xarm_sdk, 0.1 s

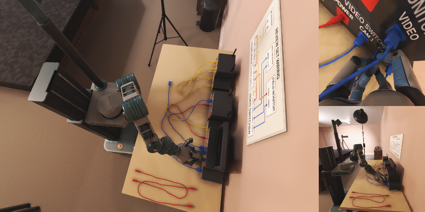R 616 -250 26, 72 -11 -69, -11 -99 5, 0, tips 0 -11 158, 31 0 157, 0 6 157, 10 0 141. Base. Camera 506 -336 1064, -13 36 -92, 99 11 -10
arm.set_servo_cartesian([616.0, -249.9, 26.2, 175.6, -46.6, -3.0])
arm.set_gripper_position(0)
arm.move_thumb(0.0, -10.5, 158.2)
arm.move_index(31.0, 0.0, 157.2)
arm.move_middle(0.0, 6.4, 156.6)
arm.move_ring(10.5, 0.0, 140.5)
base.move(0.0, 0.0, 0.0)

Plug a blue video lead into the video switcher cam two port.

arm.set_servo_cartesian([617.8, -246.8, 26.0, 175.7, -46.8, -2.8])
arm.move_thumb(0.0, -8.2, 156.9)
arm.move_index(30.9, 0.0, 157.3)
arm.move_middle(0.0, 7.9, 155.1)
arm.move_ring(6.7, 0.0, 143.0)
base.move(0.1, 0.0, 0.0)
